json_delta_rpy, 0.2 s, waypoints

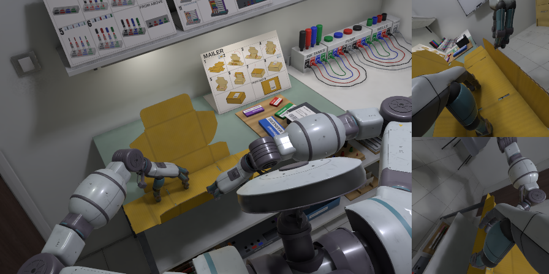R 586 25 875, 46 -6 -89, 0 100 -7, 72, tips 21 11 153, 30 104 154, 5 103 155. L 711 222 822, 2 0 -100, -25 97 0, 98, tips 21 0 154, 30 -117 155, 5 -122 154. Base. Camera -270 260 1879, 75 -15 -64, -29 -95 -11

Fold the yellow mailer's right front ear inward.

{"right": {"position": {"x": -16.1, "y": -15.8, "z": -5.7}, "rotation": {"roll": -0.2, "pitch": -1.6, "yaw": -1.1}, "thumb": {"thumb_x": 0.0, "thumb_y": -0.6, "thumb_z": 0.0}, "index": {"index_x": 0.3, "index_y": 0.0, "index_z": 0.0}, "middle": {"middle_x": -0.6, "middle_y": 0.7, "middle_z": -0.2}}, "left": {"position": {"x": -1.0, "y": 1.6, "z": -10.4}, "rotation": {"roll": 1.1, "pitch": 0.7, "yaw": -0.3}, "grip": 0.84, "thumb": {"thumb_x": 0.0, "thumb_y": 1.5, "thumb_z": -0.2}, "index": {"index_x": 0.6, "index_y": -1.2, "index_z": -0.1}, "middle": {"middle_x": 0.5, "middle_y": 1.7, "middle_z": 0.2}}}
